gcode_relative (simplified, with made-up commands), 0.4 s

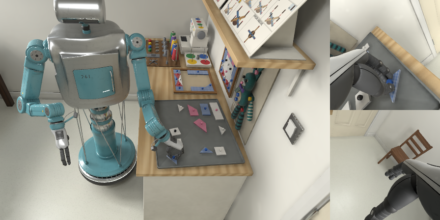R 422 -185 47, 0 0 -100, 100 0 0, 96, tips 15 -12 123, 21 106 124, 4 106 125. L 563 321 28, 0 0 -100, -28 -96 0, 11, tips 15 -33 125, 24 -57 126, 7 -60 126. Base. Camera 1211 4 986, -69 26 -67, 30 95 6

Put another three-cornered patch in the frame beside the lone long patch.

T2 G91 G1 X0.0 Y0.0 Z0.0 A0.0 B0.0 C0.0 S0.0
T2 M100 (thumb) 0.3 -3.4 -1.5
T2 M100 (index) -0.5 3.5 -0.8
T2 M100 (middle) 0.1 2.0 -1.1
